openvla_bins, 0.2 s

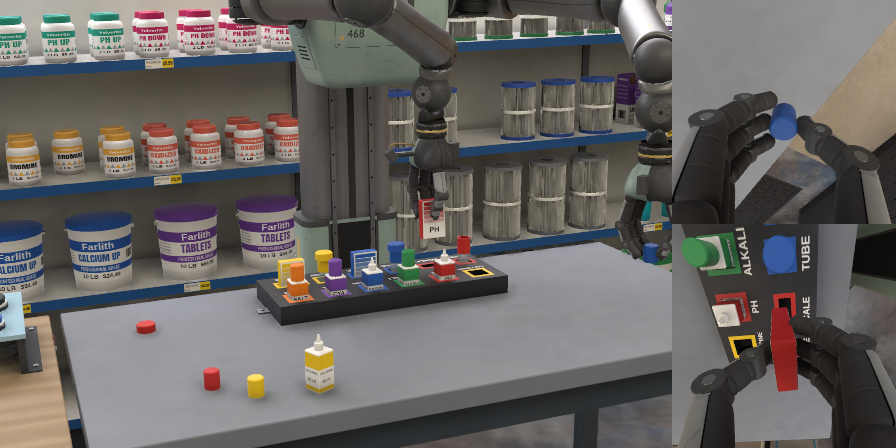R 190 -28 1898, 3 97 25, -32 -23 92, 11, tips 0 -15 144, 23 14 146, 0 14 146, -23 14 146. L 533 40 1613, 2 97 24, 73 15 -67, 20, tips 0 19 145, 23 -15 146, 0 -18 148, -23 -15 146. Base. Camera 608, -3 -97 -25

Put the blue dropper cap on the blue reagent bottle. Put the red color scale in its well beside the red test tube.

132 149 136 127 127 128 1 128 128 128 128 128 128 128 127 127 128 127 127 128 128 128 128 128 128 10 128 128 128 128 128 128 128 128 128 128 128 128 128 128 128
